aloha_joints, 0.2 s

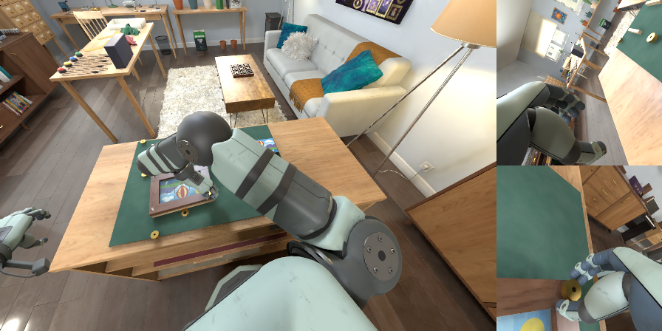R joints 117 -21 23 71 58 -77 129, 441 -81 59, 0 -1 -100, -86 -52 1, 30, tips 13 18 105, 20 61 105, 6 61 105, -8 34 55. L joints 161 51 -5 125 2 24 -66, 524 329 158, 41 10 -91, -89 27 -37, 47, tips 12 -10 104, 17 -69 105, 3 -69 105, -11 -69 102. Torso joints 674. Base. Head -34 52. Camera 117 -39 600, 51 -34 -79, -56 -83 0
[2.815, 0.892, -0.081, 2.176, 0.029, 0.419, -1.156, 0.58, 0.012, -0.010, 0.104, 0.017, -0.069, 0.105, 0.003, -0.069, 0.105, -0.011, -0.069, 0.102, 2.050, -0.367, 0.409, 1.239, 1.005, -1.348, 2.247, 0.37, 0.013, 0.018, 0.105, 0.020, 0.061, 0.105, 0.006, 0.061, 0.105, -0.008, 0.034, 0.055, 0.674, 0.000, 0.000, 0.000, -0.588, 0.911]

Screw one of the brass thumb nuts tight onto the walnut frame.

[2.816, 0.892, -0.082, 2.177, 0.029, 0.419, -1.157, 0.59, 0.012, -0.009, 0.105, 0.018, -0.070, 0.105, 0.003, -0.069, 0.106, -0.011, -0.069, 0.102, 2.050, -0.366, 0.413, 1.241, 1.006, -1.346, 2.249, 0.26, 0.013, 0.023, 0.105, 0.020, 0.056, 0.105, 0.006, 0.056, 0.105, -0.008, 0.034, 0.056, 0.674, 0.000, 0.000, 0.000, -0.588, 0.911]
